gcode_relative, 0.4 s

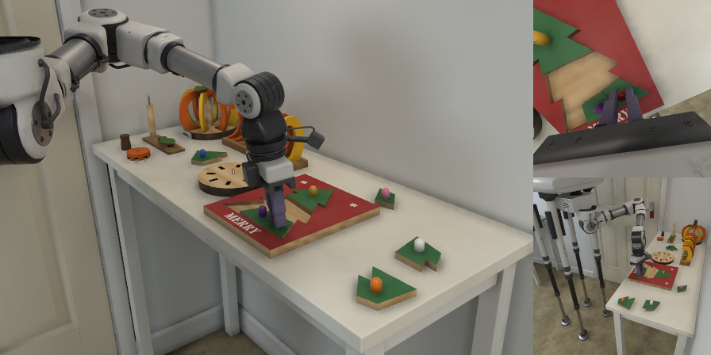R 637 -4 37, 11 -1 -99, -10 -100 0, 14. Base. Camera 285 -759 450, 37 85 -38, 91 -42 -4

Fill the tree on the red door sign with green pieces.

G91 G1 X-0.4 Y-0.1 Z-1.0 A0.0 B0.0 C0.0 S32.4
